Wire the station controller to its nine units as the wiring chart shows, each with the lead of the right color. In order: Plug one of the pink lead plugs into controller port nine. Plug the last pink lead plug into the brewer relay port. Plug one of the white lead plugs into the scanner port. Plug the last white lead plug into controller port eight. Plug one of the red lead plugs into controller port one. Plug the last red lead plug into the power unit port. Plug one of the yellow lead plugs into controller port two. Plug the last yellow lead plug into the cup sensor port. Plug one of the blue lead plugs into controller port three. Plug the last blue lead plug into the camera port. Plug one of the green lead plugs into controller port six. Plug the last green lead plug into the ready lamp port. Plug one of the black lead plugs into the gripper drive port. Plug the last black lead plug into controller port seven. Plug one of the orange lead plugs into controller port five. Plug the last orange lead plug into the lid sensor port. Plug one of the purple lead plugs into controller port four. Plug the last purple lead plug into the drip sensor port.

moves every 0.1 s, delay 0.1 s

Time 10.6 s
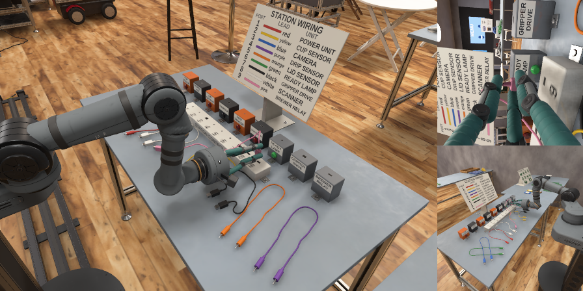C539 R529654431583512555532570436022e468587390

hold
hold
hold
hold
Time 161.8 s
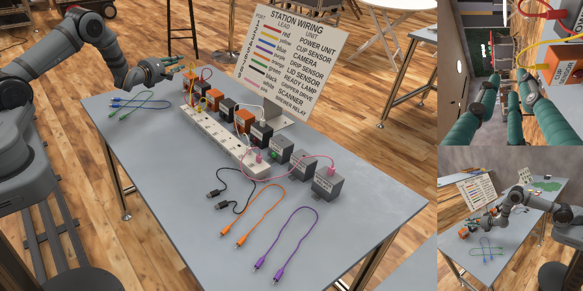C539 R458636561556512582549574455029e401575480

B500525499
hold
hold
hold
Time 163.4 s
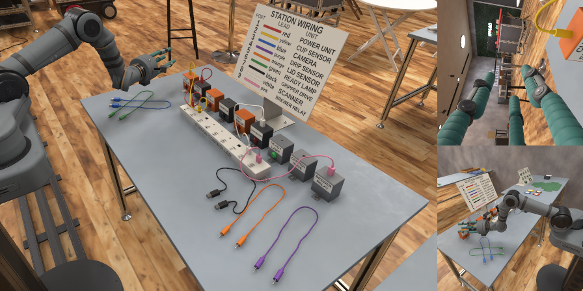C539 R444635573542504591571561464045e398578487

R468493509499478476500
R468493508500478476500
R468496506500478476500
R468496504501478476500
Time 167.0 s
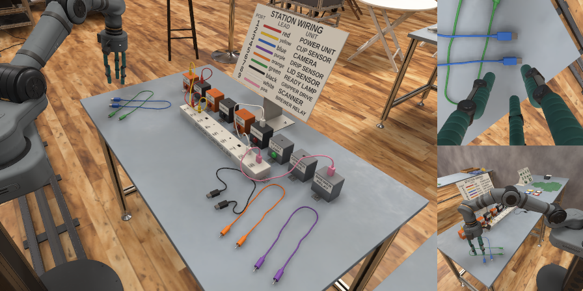C539 R392652551486599501422489439045e385566495

hold
hold
hold
hold
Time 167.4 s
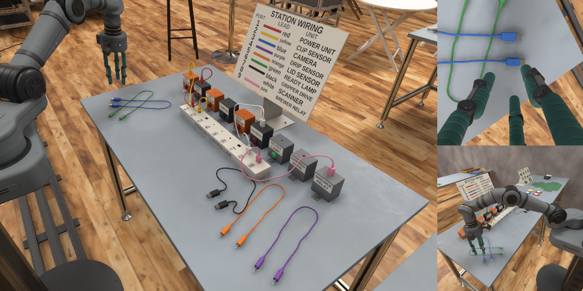C539 R392652550488599500423491437045e385566495

hold
R500501500
hold
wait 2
R500511497500503500491
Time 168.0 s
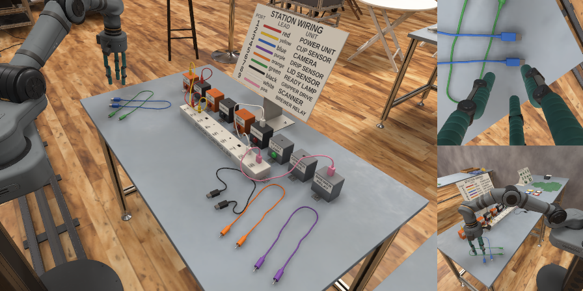C539 R392652550488599500423491437045e385566495

R499523494500505500500
R498531492500505500500
R498531493500505500500
R498528495500504500500
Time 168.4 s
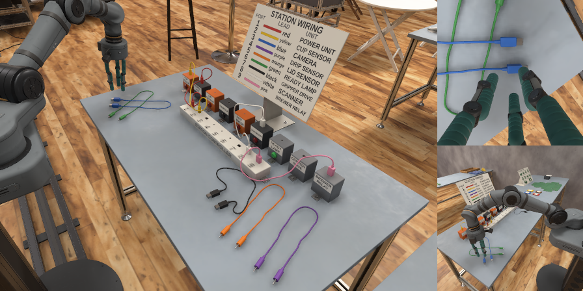C539 R392663548488599501419491442036e384567496

R498524498
R497518499
R498512500500500500496
R499506500
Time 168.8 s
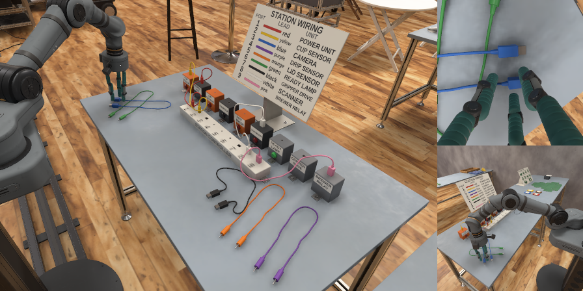C539 R391671547488599501417490445036e384570497

R500502500
R500501500
R500502500500500500468
hold
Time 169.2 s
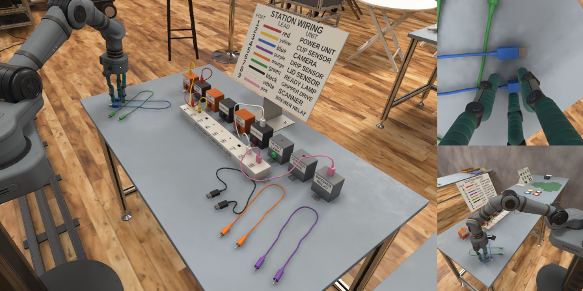C539 R391673547488599501417490445032e384571497

hold
hold
hold
hold
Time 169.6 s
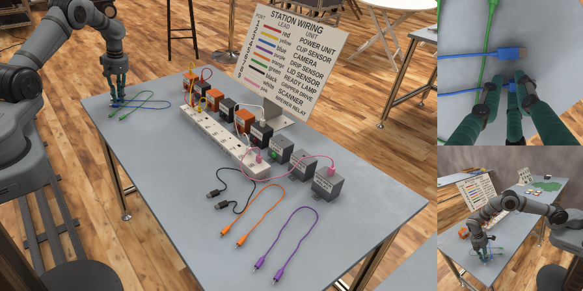C539 R391673547488599501417490445021e384571497

hold
hold
hold
hold
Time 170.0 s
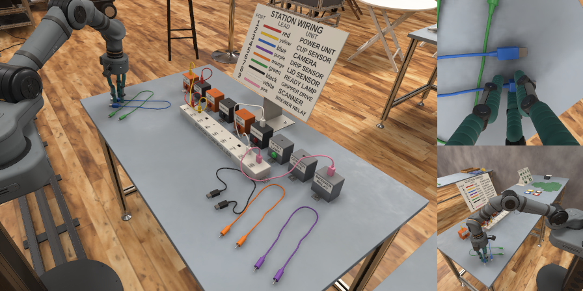C539 R391673547488599501417490445020e384571497

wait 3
R500489501e504490496
R502475501501500500500
R508460501506499499500
R513452500512499498500
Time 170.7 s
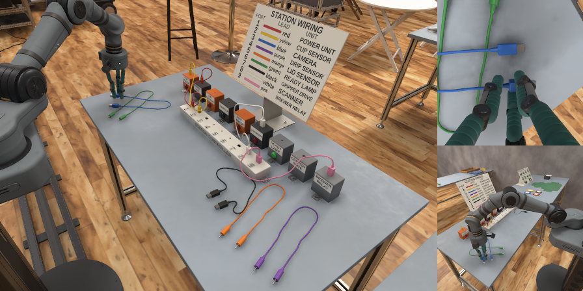C539 R391666547488599503417492444020e385568496

R521455500517498496500
R529464499521498494500
R537472494521500490500
R541477487518503485500
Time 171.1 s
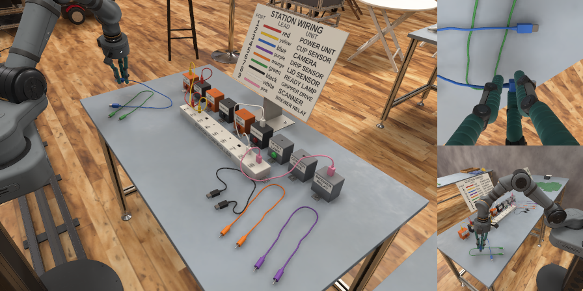C539 R402649547496595530419514444020e386549481

R543482480515505481500
R544487476512505479500
R546491471508505477500
R545494468505504476500e489496489
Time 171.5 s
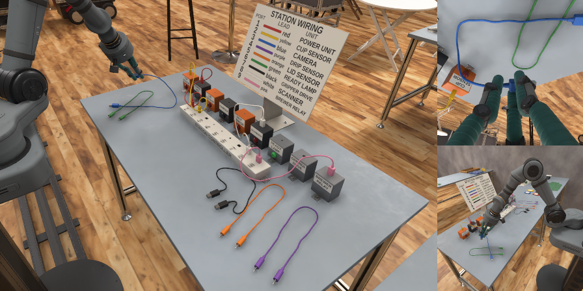C539 R421641538524584549424548456020e384538466

R542496465503503473500e491501496
R540499463500503472500
R538500463498502471500
R535501464496499470500e510522513
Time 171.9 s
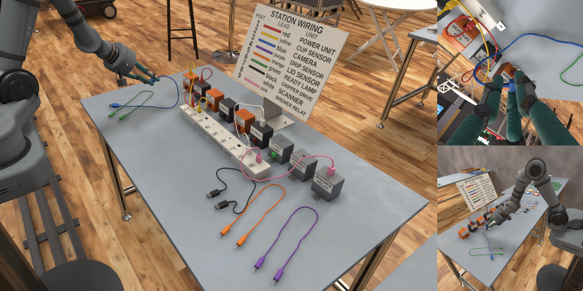C539 R441639520559563550451578460020e383539464

R531503465494497470500e515531511
R527504466493495469500e520542505
R524506467491494469500
R524508467490493469500
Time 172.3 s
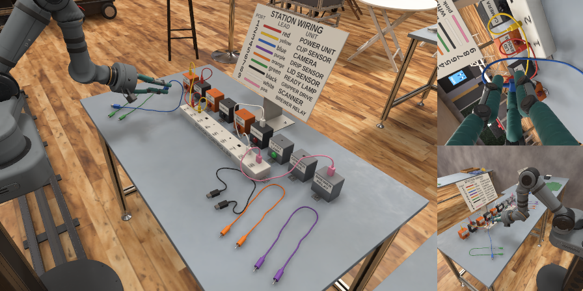C539 R452639507577540550487586450020e389549466

R531514470490492470500
R539519473491492473500
R545523482494494483500
R547524492498497493500
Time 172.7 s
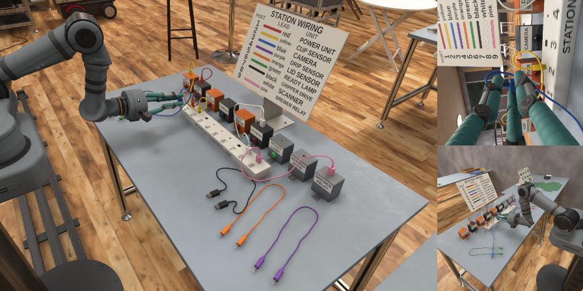C539 R469647493583513554529573438020e414579455

R543522502499499498500
R535517508
R525511510
R517507510
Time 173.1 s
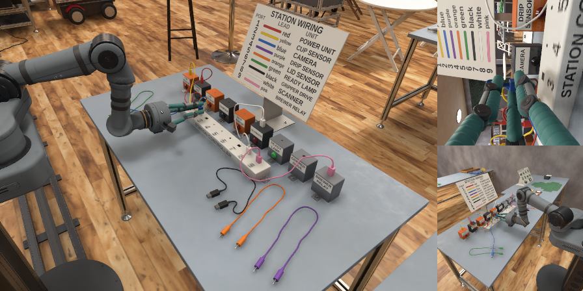C539 R484653494583511555531572438020e423586454

R509503507
hold
Re488498498
R499500501e489499498
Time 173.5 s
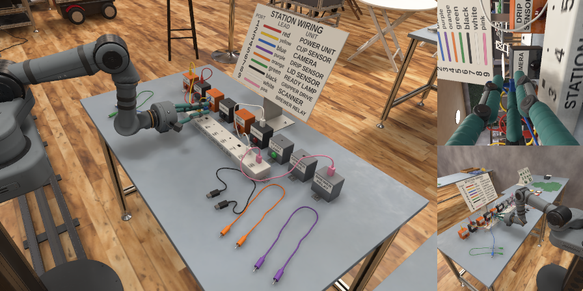C539 R487655496583512555530572438020e424587455

Re493500499
hold
hold
hold
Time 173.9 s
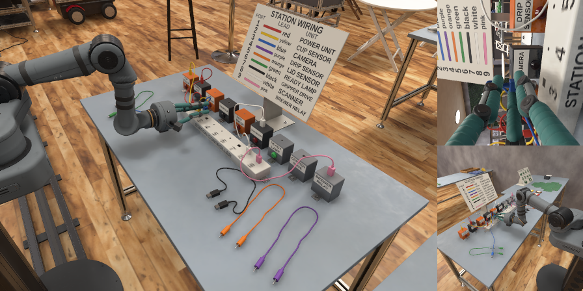C539 R487655497583512555530572438020e423587455

hold
hold
hold
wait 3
R501503501497500498500
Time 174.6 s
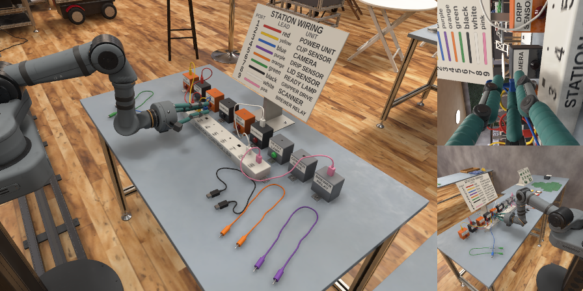C539 R487655497583512555530572438020e423587455

R502505502495499496500
R501507501496499497500
R500507500
R500508500
